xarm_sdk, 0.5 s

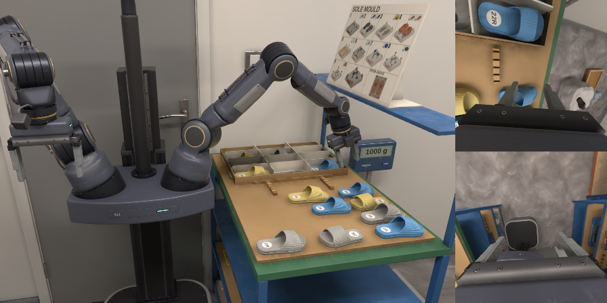R 411 -169 306, 0 0 -100, 0 -100 0, 110. L 47 749 115, -1 33 -95, -6 94 33, 54. Base. Camera 1205 80 642, -92 17 -36, 18 98 0
right.set_servo_cartesian([411.4, -169.3, 306.4, 179.9, 0.1, 0.0])
right.set_gripper_position(850)
left.set_servo_cartesian([46.6, 749.3, 114.6, 161.0, 0.8, -176.7])
left.set_gripper_position(419)
base.move(0.0, 0.0, 0.0)

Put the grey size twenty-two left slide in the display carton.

right.set_servo_cartesian([411.8, -169.4, 306.3, 180.0, 0.1, 0.0])
left.set_servo_cartesian([172.5, 756.1, 114.2, 160.5, 0.8, -176.4])
